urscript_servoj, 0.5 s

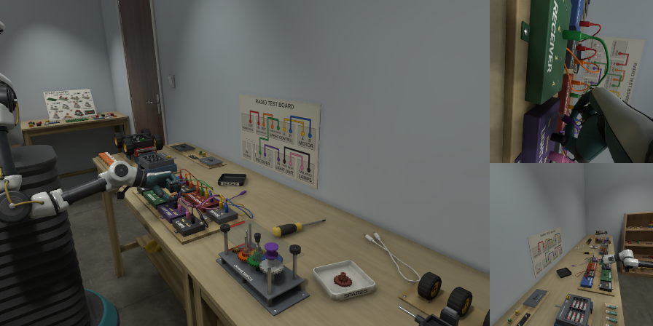R joints -5 26 107 -7 -38 -28, 492 -424 59, 47 -68 -57, 85 53 7, 0, tips 19 35 105, 19 56 107, 7 45 62, -10 44 56, -22 42 51. Torso joints 341. Base. Camera 84 -1446 533, 53 79 -31, 82 -57 -3
servoj([-0.0937, 0.4526, 1.8653, -0.1166, -0.6687, -0.4956])
rq_move(254)
set_thumb([0.019, 0.035, 0.105])
set_index([0.019, 0.056, 0.107])
set_middle([0.007, 0.045, 0.062])
set_ring([-0.010, 0.044, 0.056])
set_little([-0.022, 0.042, 0.051])
set_torso([0.341])
set_base([0.000, 0.000, 0.0000])

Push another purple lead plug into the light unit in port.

servoj([-0.1105, 0.4472, 1.8731, -0.1334, -0.6619, -0.4861])
rq_move(255)
set_thumb([0.022, 0.049, 0.098])
set_index([0.022, 0.042, 0.099])
set_middle([0.007, 0.046, 0.061])
set_ring([-0.010, 0.044, 0.055])
set_little([-0.022, 0.041, 0.051])
